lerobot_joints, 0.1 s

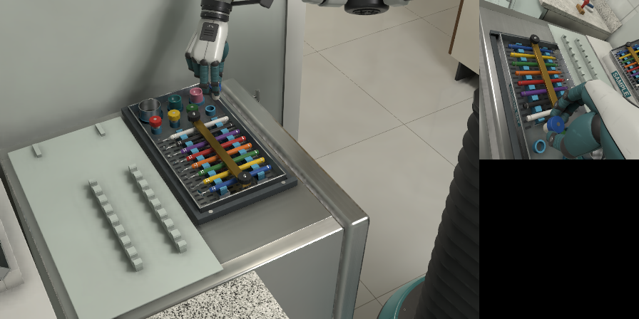R joints 28 59 76 83 -84 -50, 474 -534 95, 1 0 -100, 76 64 1, 18, tips 15 30 124, 24 63 125, 6 63 125, -10 43 56, -22 42 51. Torso joints 344. Base. Camera 1054 452 901, -41 -63 -67, -83 55 -1
{"j1.pos": 28.3, "j2.pos": 58.8, "j3.pos": 75.7, "j4.pos": 82.8, "j5.pos": -83.8, "j6.pos": -50.0, "grip.pos": 18, "thumb_x.pos": 15.3, "thumb_y.pos": 30.3, "thumb_z.pos": 124.1, "index_x.pos": 23.8, "index_y.pos": 63.1, "index_z.pos": 124.9, "middle_x.pos": 5.8, "middle_y.pos": 62.8, "middle_z.pos": 125.4, "ring_x.pos": -9.8, "ring_y.pos": 42.9, "ring_z.pos": 55.6, "little_x.pos": -22.0, "little_y.pos": 41.8, "little_z.pos": 51.1, "t1.pos": 344.1, "forward.pos": 0.0, "left.pos": 0.0, "turn_left.pos": 0.0}

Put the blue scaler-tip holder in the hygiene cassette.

{"j1.pos": 32.6, "j2.pos": 55.9, "j3.pos": 66.2, "j4.pos": 79.3, "j5.pos": -85.3, "j6.pos": -57.6, "grip.pos": 3, "thumb_x.pos": 16.5, "thumb_y.pos": 49.1, "thumb_z.pos": 118.1, "index_x.pos": 22.4, "index_y.pos": 54.6, "index_z.pos": 122.0, "middle_x.pos": 5.6, "middle_y.pos": 53.0, "middle_z.pos": 121.3, "ring_x.pos": -10.7, "ring_y.pos": 42.5, "ring_z.pos": 55.8, "little_x.pos": -21.4, "little_y.pos": 41.0, "little_z.pos": 52.0, "t1.pos": 344.1, "forward.pos": 0.0, "left.pos": -0.2, "turn_left.pos": 0.0}
